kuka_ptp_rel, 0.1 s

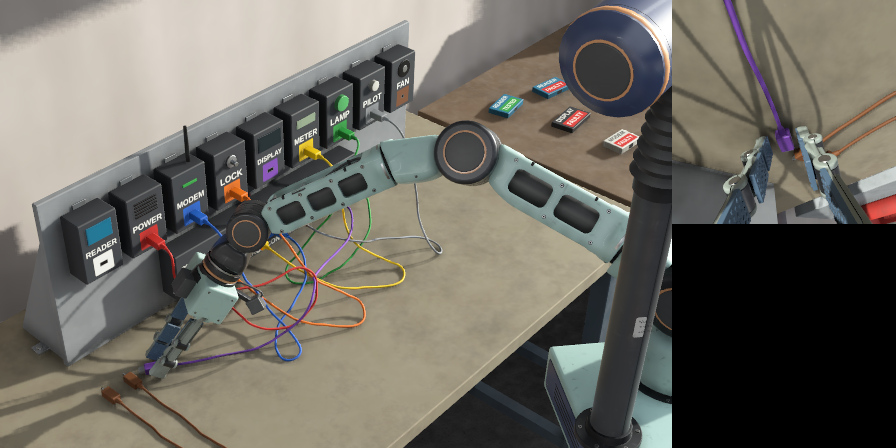R joints -48 68 37 60 -22 29 -27, 270 750 25, -9 57 -82, -99 -17 -1, 32. Torso joints 369. Base. Camera -1042 616 1209, 81 -9 -58, -12 -99 0

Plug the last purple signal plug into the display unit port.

GRIP(0.0)
